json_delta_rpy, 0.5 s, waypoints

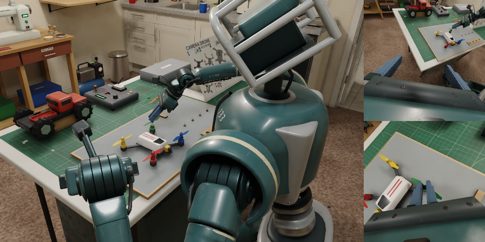R 519 -261 90, 52 37 -77, 58 -81 0, 11. L 303 282 268, 59 -56 -58, -69 -72 -1, 110. Base. Camera -73 654 674, 39 -78 -48, -89 -45 1

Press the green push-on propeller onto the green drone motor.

{"right": {"position": {"x": 0.5, "y": 0.0, "z": -10.1}, "rotation": {"roll": 0.0, "pitch": 0.0, "yaw": -0.1}, "grip": 0.00}, "left": {"position": {"x": 0.0, "y": 0.0, "z": 0.1}}, "base": {"forward": -0.2, "left": 0.0, "turn_left": 0.0}}
